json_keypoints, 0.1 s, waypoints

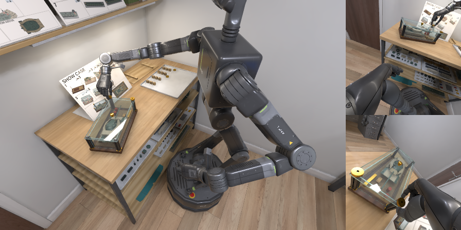R 595 -209 128, 3 4 -100, 19 98 4, 17, tips 15 24 124, 15 67 125, 7 45 69, -10 41 62, -22 41 55. L 153 258 54, -21 -72 -66, -97 9 21, 96, tips 15 12 123, 21 -106 124, 4 -106 125, -13 -107 122, -28 -104 102. Base. Camera 286 685 804, -8 -71 -70, -99 10 1
{"right": {"points": [591.5, -213.4, 247.5, 591.2, -227.0, 126.9, 598.1, -191.1, 128.4], "thumb": [14.6, 24.0, 124.3], "index": [15.5, 66.5, 125.4], "middle": [6.6, 44.8, 69.5], "ring": [-9.9, 41.2, 61.6], "little": [-21.8, 40.9, 55.4]}, "left": {"points": [178.6, 345.0, 133.2, 96.9, 263.3, 66.7, 209.8, 252.8, 42.2], "thumb": [15.1, 12.0, 123.1], "index": [21.1, -105.7, 124.2], "middle": [4.0, -106.2, 125.3], "ring": [-12.5, -106.9, 121.5], "little": [-28.1, -104.4, 102.2]}, "base": [0.0, 0.0, 0.000]}

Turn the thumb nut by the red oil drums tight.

{"right": {"points": [591.6, -213.4, 248.0, 591.8, -224.0, 127.5, 597.5, -194.3, 128.7], "thumb": [-1.1, 29.5, 124.4], "index": [31.2, 61.1, 125.6], "middle": [6.6, 44.8, 68.8], "ring": [-9.9, 41.1, 61.8], "little": [-21.1, 40.9, 54.5]}, "left": {"points": [178.4, 344.8, 133.6, 97.0, 263.3, 66.5, 210.0, 252.8, 42.4]}}
